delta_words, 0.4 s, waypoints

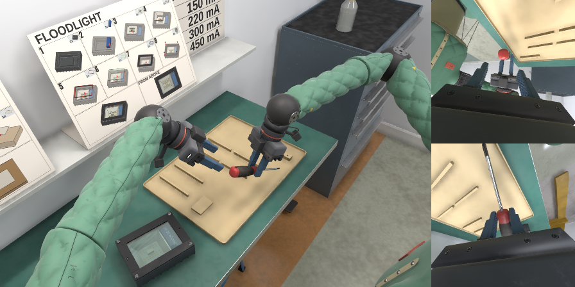R 105 745 693, -32 93 -18, 49 0 -87, 26. L -12 647 646, 69 71 14, -20 0 98, 62. Camera 863, -1 68 74, 100 2 0

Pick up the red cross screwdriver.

R left 29 up 17 near 24 tipnear 6 cw 15 tipleft 16 close 26 L right 0
